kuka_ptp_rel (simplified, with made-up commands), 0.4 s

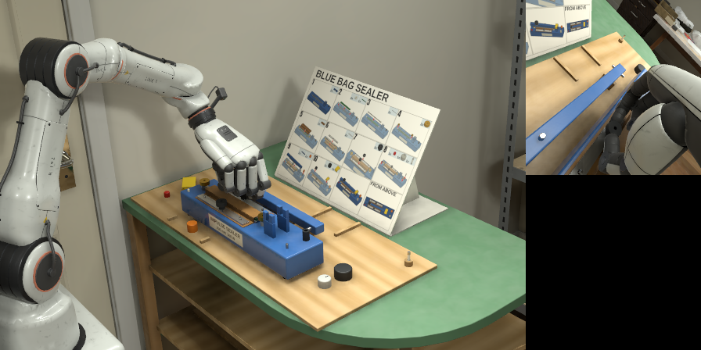R joints -25 21 98 -64 86 90, 610 100 80, 0 -1 -100, 26 -96 1, 7, tips 23 47 154, 26 86 157, 9 63 99, -14 58 88, -30 58 79. Torso joints 457. Base. Camera -321 -1293 960, 52 73 -44, 80 -60 -5

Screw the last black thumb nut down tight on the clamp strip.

GRIP(14.3)
SET_thumb({thumb_x -6.9, thumb_y -7.7, thumb_z 1.4})
SET_index({index_x 4.4, index_y 6.9, index_z 1.1})
